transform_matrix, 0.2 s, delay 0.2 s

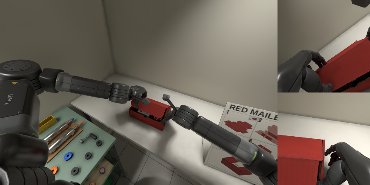R 491 28 884, 6 45 -89, 91 -38 -13, 54, tips 15 0 125, 15 94 125, 6 43 74, -9 40 66, -21 39 60. L 486 187 965, 22 -2 -97, -97 12 -22, 53, tips 15 -13 124, 23 -81 125, 6 -81 125, -10 -41 66, -21 -39 59. Base. Head 22 38. Camera 94 34 1387, 70 30 -65, 38 -93 -2
right matrix: 0.400 0.915 0.063 0.491 0.804 -0.383 0.455 0.028 0.440 -0.131 -0.888 0.884; gripper: 0.054; thumb: 0.015 0.000 0.125; index: 0.015 0.094 0.125; middle: 0.006 0.043 0.074; ring: -0.009 0.040 0.066; little: -0.021 0.039 0.060
left matrix: -0.118 -0.968 0.223 0.486 -0.993 0.116 -0.025 0.187 -0.002 -0.225 -0.974 0.965; gripper: 0.053; thumb: 0.015 -0.013 0.124; index: 0.023 -0.081 0.125; middle: 0.006 -0.081 0.125; ring: -0.010 -0.041 0.066; little: -0.021 -0.039 0.059
base: 0.000 0.000 0.000
head: 0.386 0.661

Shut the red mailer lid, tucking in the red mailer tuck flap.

right matrix: 0.397 0.916 0.062 0.490 0.805 -0.380 0.455 0.028 0.440 -0.131 -0.888 0.884; gripper: 0.055; thumb: 0.012 -0.002 0.124; middle: 0.006 0.043 0.075
left matrix: -0.118 -0.854 0.507 0.488 -0.993 0.101 -0.060 0.186 0.000 -0.511 -0.860 0.952; gripper: 0.030; thumb: 0.016 -0.020 0.124; index: 0.023 -0.075 0.125; middle: 0.006 -0.076 0.125; ring: -0.010 -0.041 0.063; little: -0.021 -0.039 0.056
